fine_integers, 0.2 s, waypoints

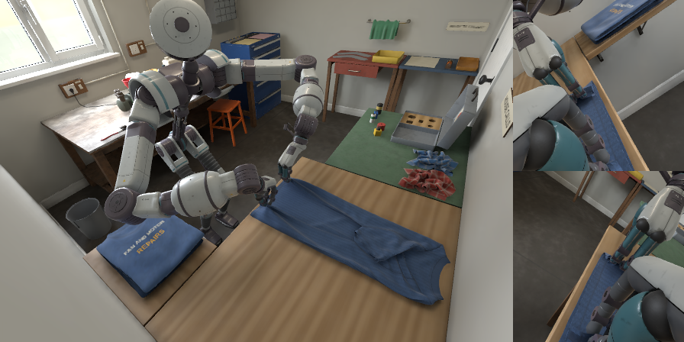R 656 -163 49, 1 0 -100, -1 100 0, 0, tips 22 49 152, 30 67 154, 6 64 153. L 649 18 55, 0 -1 -100, -1 100 -1, 0, tips 22 -52 151, 30 -69 154, 6 -67 153. Base. Camera 1102 -712 797, -51 58 -63, 79 61 -8
65568,-16254,4929,-156,31335,11,0,2192,4916,15159,3045,6705,15408,589,6430,15259,64887,1788,5474,166,-31382,157,0,2176,-5176,15105,2952,-6879,15375,562,-6694,15274,0,0,0

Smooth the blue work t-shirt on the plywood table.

65551,-15099,3913,-157,31332,12,0,2293,5818,14857,2980,5888,15107,594,6350,15225,64895,1797,5464,166,-31370,158,0,2306,-5924,14827,2951,-6155,15115,575,-6607,15242,12,0,-1
